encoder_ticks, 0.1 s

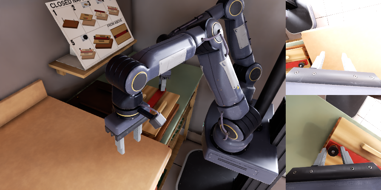R joints -42 39 -6 88 -14 66 -169, 424 45 131, 0 -1 -100, -55 83 -1, 40. L joints -25 37 -108 78 -148 -90 -90, 341 510 251, 1 0 -100, 30 95 0, 50. Torso joints 437. Base. Camera 161 797 680, 35 -71 -61, -89 -45 1
1565,2496,1985,3050,1890,2796,128,40,1758,2469,825,2940,363,1019,1023,50,437,0,0,2048

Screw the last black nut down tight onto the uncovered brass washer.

1565,2496,1985,3049,1890,2798,127,36,1758,2470,824,2940,363,1019,1023,50,437,0,0,2048
